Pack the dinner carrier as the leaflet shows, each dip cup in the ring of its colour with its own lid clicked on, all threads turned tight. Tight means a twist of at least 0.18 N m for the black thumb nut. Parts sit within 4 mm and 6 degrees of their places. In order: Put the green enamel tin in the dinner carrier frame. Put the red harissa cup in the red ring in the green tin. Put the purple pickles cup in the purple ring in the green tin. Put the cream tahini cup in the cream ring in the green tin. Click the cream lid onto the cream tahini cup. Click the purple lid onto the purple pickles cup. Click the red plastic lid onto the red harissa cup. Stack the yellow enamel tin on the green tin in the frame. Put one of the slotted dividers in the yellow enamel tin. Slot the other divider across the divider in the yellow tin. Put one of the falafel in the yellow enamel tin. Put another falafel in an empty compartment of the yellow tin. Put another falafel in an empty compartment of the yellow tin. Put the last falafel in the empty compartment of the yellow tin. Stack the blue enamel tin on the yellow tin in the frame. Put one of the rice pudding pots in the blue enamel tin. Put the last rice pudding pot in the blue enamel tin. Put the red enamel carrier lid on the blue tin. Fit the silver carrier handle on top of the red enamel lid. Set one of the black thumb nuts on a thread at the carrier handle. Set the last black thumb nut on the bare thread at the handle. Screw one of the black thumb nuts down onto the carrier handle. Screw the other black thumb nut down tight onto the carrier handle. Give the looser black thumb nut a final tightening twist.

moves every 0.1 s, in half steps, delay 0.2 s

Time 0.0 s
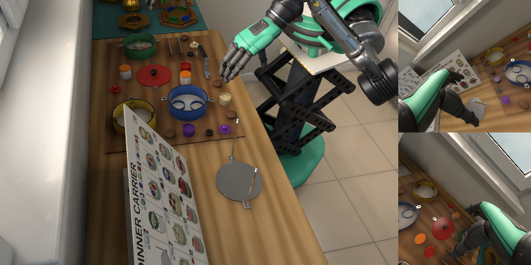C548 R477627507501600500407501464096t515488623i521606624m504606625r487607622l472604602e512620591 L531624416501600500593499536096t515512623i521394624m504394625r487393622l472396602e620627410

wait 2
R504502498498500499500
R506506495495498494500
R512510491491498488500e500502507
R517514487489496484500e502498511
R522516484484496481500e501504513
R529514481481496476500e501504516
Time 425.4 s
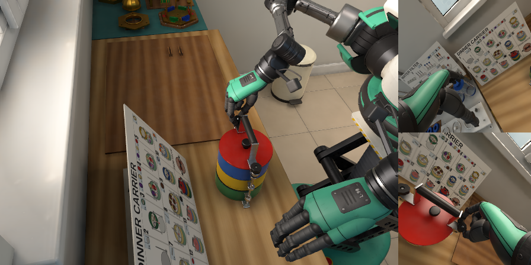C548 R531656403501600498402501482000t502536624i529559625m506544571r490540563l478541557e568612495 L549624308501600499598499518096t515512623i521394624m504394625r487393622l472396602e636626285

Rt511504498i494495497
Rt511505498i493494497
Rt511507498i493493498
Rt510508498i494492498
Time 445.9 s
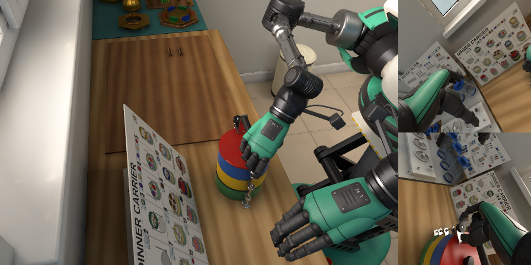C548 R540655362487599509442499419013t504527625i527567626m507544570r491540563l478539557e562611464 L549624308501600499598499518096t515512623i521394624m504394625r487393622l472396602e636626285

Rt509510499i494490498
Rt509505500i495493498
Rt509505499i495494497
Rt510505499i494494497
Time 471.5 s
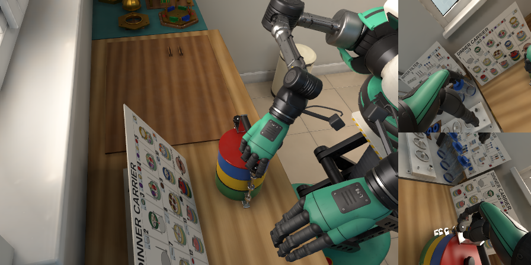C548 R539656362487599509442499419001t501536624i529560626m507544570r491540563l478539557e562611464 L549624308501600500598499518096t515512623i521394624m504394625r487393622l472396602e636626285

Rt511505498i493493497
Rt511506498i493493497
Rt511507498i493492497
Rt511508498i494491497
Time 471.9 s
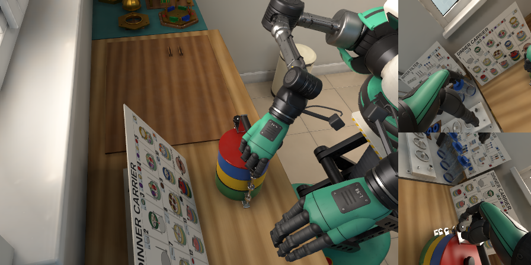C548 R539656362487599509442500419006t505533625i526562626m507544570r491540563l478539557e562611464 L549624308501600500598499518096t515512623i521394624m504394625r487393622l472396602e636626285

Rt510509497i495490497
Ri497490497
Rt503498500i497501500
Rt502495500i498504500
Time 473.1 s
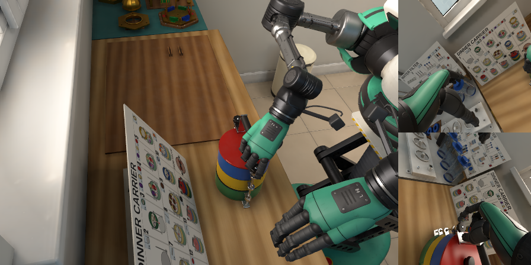C548 R539656362487599509442499419010t500529625i530564626m507544570r491540563l478539557e562611464 L549624308501600499598499518096t515512623i521394624m504394625r487393622l472396602e636626285

Rt509506500
Rt508505500i495493498
Rt509504500i495494498
Rt510504499i494494498
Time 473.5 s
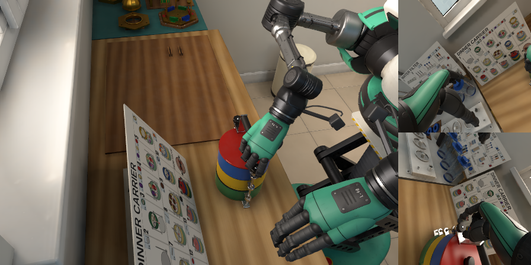C548 R539655362487599509442499419001t502536624i529559626m507544570r491540563l478539557e562611464 L549624308501600499598499518096t515512623i521394624m504394625r487393622l472396602e636626285

Rt511505498i493494497
Rt512506498i493494497
Rt512507498i493493497
Rt511508497i494491497
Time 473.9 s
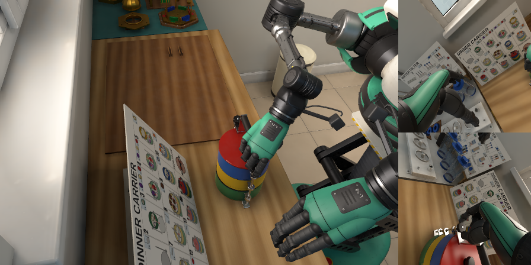C548 R539656362487599509442499419007t506532625i524562626m507544570r491540563l478539557e562611464 L549624308501600500598499518096t515512623i521394624m504394625r487393622l472396602e636626285

Rt509509497
Rt505499500i497500500
Rt503496500i499503500
Rt502495500i499504500
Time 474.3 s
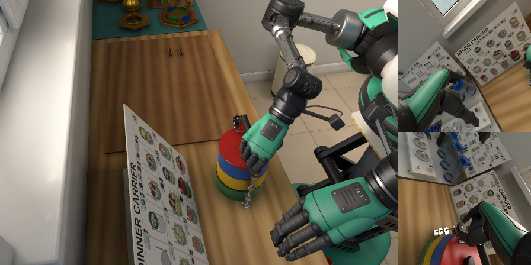C548 R539656362487599509442500419010t514529624i515565626m507544570r491540563l478539557e562611464 L549624308501600499598499518096t515512623i521394624m504394625r487393622l472396602e636626285

Rt498497500i503503500
Rt490500500i509501500
Rt484505500i514496500
Rt484508500i514493500
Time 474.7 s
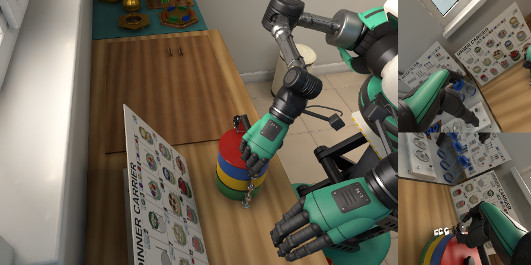C548 R539656362487599509442500419017t515525624i516569626m507544570r491540563l478539557e562611464 L549624308501600499598499518096t515512623i521394624m504394625r487393622l472396602e636626285

Rt492509500i508492499
Rt501510499i500491498
Rt508511499i495489498
Rt509509499i494490498
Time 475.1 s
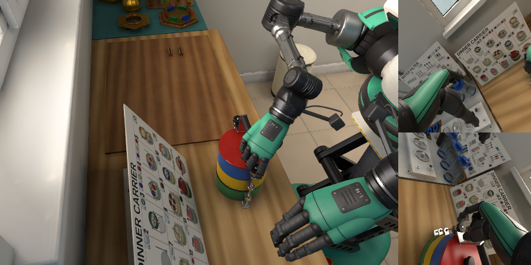C548 R539656362487599509442500419005t499533625i532561626m507544570r491540563l478539557e562611464 L549624308501600499598499518096t515512623i521394624m504394625r487393622l472396602e636626285

Rt509505500i495493498
Ri495493497
Rt510505499i494494497
Rt511505498i493494497
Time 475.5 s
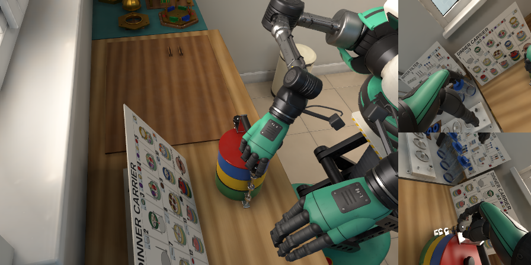C548 R539655362487599508442499419001t502535625i529559626m507544570r491540563l478539557e562611464 L549624308501600499598499518096t515512623i521394624m504394625r487393622l472396602e636626285

Rt512505498i492494497
Rt512507497i493493497
Rt512508497i494491497
Rt511510497i496490497
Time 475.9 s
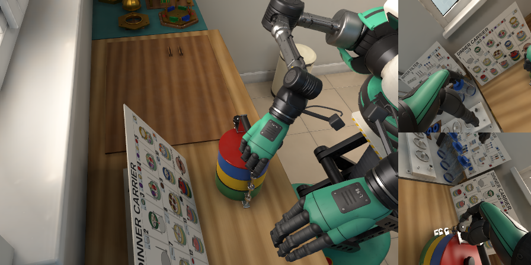C548 R539656362487599509442500419008t507531624i522564626m507544570r491540563l478539557e562611464 L549624308501600500598499518096t515512623i521394624m504394625r487393622l472396602e636626285

hold
Rt504498500i498502500
Rt503495500i499504500
Rt500495500i500504500
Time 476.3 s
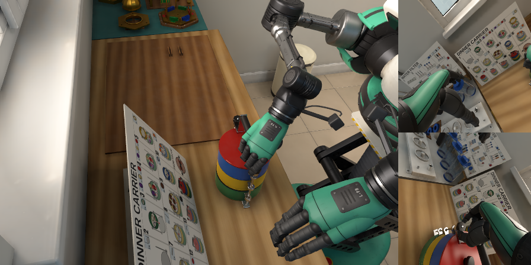C548 R539656362487599509442500419011t515529624i515565626m507544570r491540563l478539557e562611464 L549624308501600499598499518096t515512623i521394624m504394625r487393622l472396602e636626285

Rt494498500i507501500
R500500500t486503500i513497500
Rt484507500i515493500
Rt488509500i510492499
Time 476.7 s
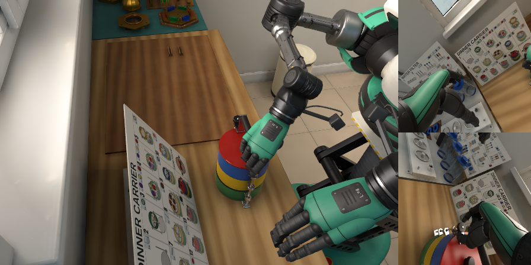C548 R539656362487599509442500419017t512525624i519569626m507544570r491540563l478539557e562611464 L549624308501600500598499518096t515512623i521394624m504394625r487393622l472396602e636626285

Rt497509500i503492499
Rt505510499i496490498
Rt509510499i494490498
Rt509506500i494492498
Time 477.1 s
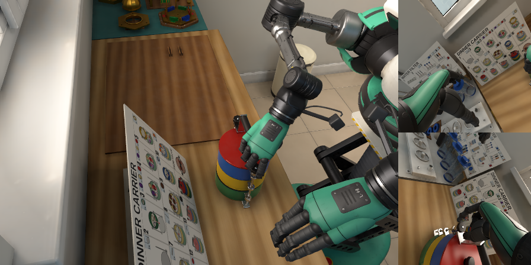C548 R539656362487599509442499419003t499534624i531560625m507544570r491540563l478539557e562611464 L549624308501600499598499518096t515512623i521394624m504394625r487393622l472396602e636626285

Rt509505500i495493498
Rt510505499i495494497
Rt510505498i494494497
Rt511506498i493493497
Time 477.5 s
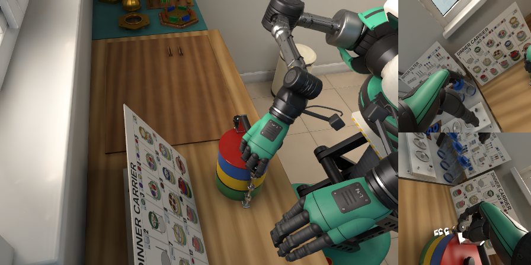C548 R539656362487599508442499419003t502534625i528560626m507544570r491540563l478539557e562611464 L549624308501600499598499518096t515512623i521394624m504394625r487393622l472396602e636626285

Rt511507498i492493497
Rt511508498i493492497
Rt510509497
Rt509509497i498490497
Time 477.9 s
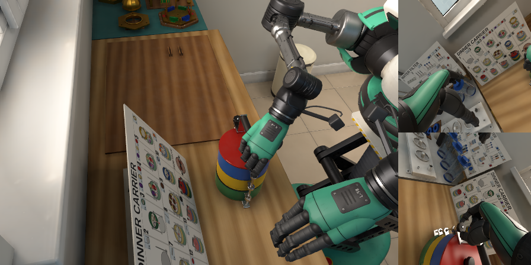C548 R539656362487599509442500419009t509531625i520564626m507544570r491540563l478539557e562611464 L549624308501600499598499518096t515512623i521394624m504394625r487393622l472396602e636626285

Rt505498500i498501500
Rt503495500i498504500
R503498500500500500500t501495500
Rt496497500i504503500
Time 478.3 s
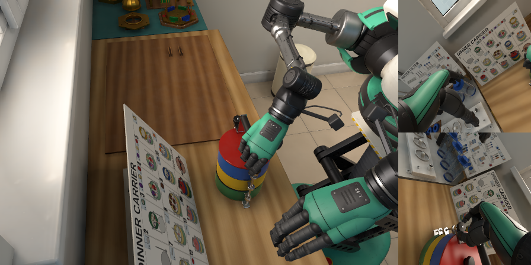C548 R539656362487599509442500419012t515529624i516566626m507544570r491540563l478539557e562611464 L549624308501600499598499518096t515512623i521394624m504394625r487393622l472396602e636626285

Rt489501500i511499500
Rt484505500i515495500
Rt485508500i513492500
R500500500t494509500i506492499
